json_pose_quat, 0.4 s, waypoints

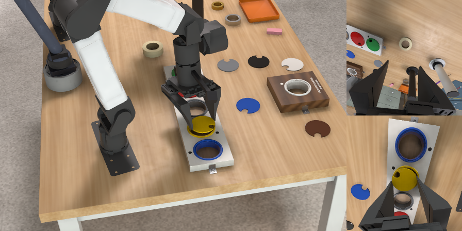R 269 -343 39, 2 -14 -99, -99 -15 1, 59. L 265 51 175, 12 -11 -99, 4 99 -11, 75. Camera -92 -1248 889, 23 72 -65, 94 -34 -5
{"right": {"position": [0.269, -0.343, 0.039], "rotation": [0.047, 0.757, -0.650, 0.051], "gripper": 0.059}, "left": {"position": [0.265, 0.051, 0.175], "rotation": [0.060, 0.015, 0.997, -0.055], "gripper": 0.075}}

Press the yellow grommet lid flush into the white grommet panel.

{"right": {"position": [0.266, -0.344, 0.034], "rotation": [0.053, 0.757, -0.650, 0.046], "gripper": 0.049}, "left": {"rotation": [0.058, 0.016, 0.997, -0.054]}}
